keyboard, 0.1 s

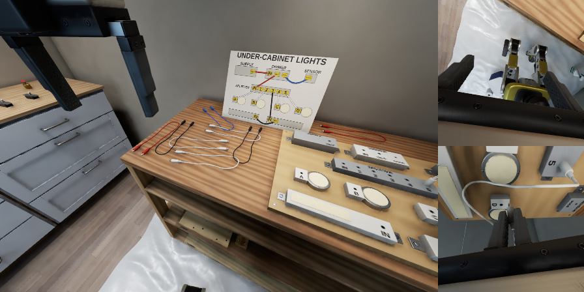R 598 286 147, 46 88 -4, 10 0 100, 11. L -149 85 186, 0 100 0, 99 0 -15, 110. Base. Head 8 41. Camera 399, 0 66 75, 100 0 0

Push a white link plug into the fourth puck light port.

R> d12 f7 s8 q1 l2 x10
